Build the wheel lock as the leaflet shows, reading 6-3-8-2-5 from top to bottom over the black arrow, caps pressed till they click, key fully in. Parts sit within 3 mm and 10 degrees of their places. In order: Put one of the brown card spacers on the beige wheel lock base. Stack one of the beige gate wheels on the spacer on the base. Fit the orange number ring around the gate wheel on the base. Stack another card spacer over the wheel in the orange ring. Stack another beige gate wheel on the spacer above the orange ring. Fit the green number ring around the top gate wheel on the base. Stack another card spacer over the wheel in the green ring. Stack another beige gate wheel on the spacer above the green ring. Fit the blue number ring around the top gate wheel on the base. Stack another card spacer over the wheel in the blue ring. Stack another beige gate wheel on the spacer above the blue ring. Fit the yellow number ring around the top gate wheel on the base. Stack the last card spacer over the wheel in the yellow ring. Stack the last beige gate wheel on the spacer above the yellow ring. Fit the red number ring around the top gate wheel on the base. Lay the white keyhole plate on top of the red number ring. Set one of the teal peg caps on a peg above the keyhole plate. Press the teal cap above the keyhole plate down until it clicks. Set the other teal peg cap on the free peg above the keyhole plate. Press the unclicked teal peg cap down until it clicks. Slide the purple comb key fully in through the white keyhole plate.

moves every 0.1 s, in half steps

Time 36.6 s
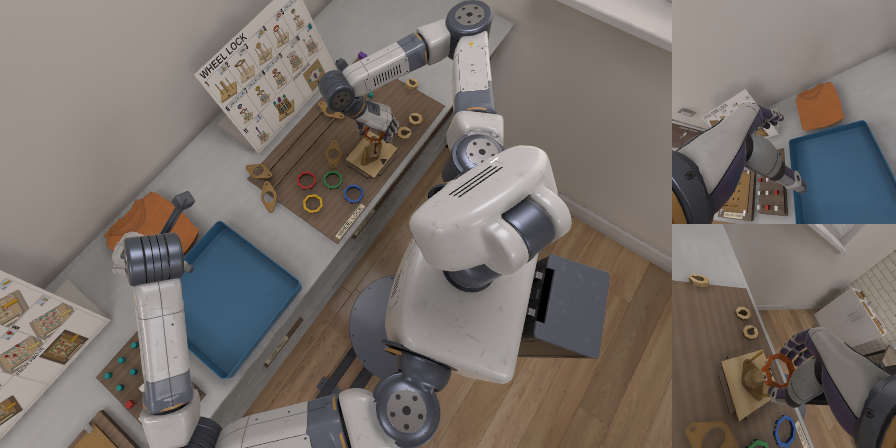C571 R518723397500600500600500503054t515512624i521581625m504581625r488576622l473578609e566660418 L404674294500600500593500464096t515512623i521394624m504394625r487393622l472396602e435661210

R498502504503550499500
R500500500500562500500
R500500500500572500500
R502500501500580500500
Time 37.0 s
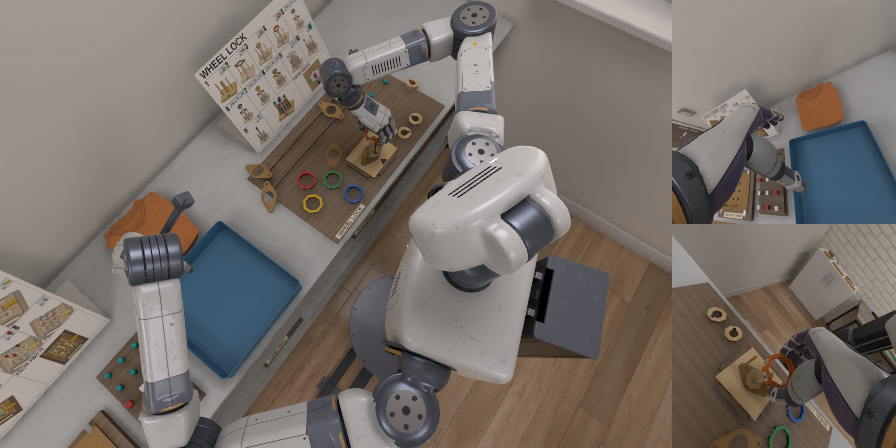C571 R518723397500600501593500462054t515512624i521581625m504581625r488576622l473578609e569661418 L404674294500600500593500464096t515512623i521394624m504394625r487393622l472396602e435661210

R500500500500590500500
R500500500499598502500
R500500500499604502500
R502500501501606503500
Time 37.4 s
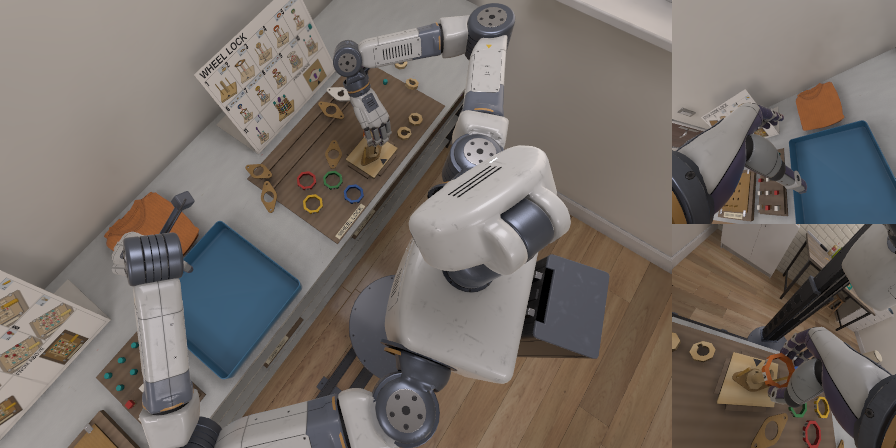C571 R517723397500600501551500414054t515512624i521581625m504581625r488576622l473578609e578661416 L404674294500600500593500464096t515512623i521394624m504394625r487393622l472396602e435661210

R502500501501612503500
R503500499499614502500
R501500498499618502500
R500500500499618502500
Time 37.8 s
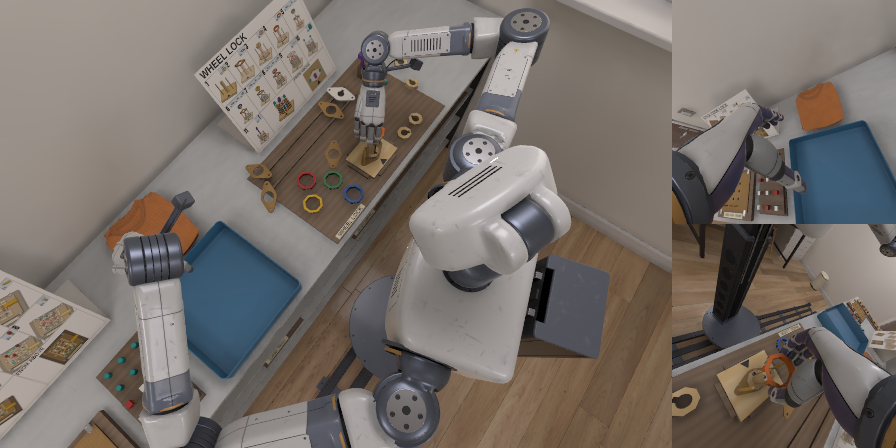C571 R518723397501600501479501402054t515512624i521581625m504581625r488576622l473578609e594660411 L404674294500600500593500464096t515512623i521394624m504394625r487393622l472396602e435661210

R500500500501620503500
R500500500501618503500
R501500498501616503500e590508435
R501500498501612503500
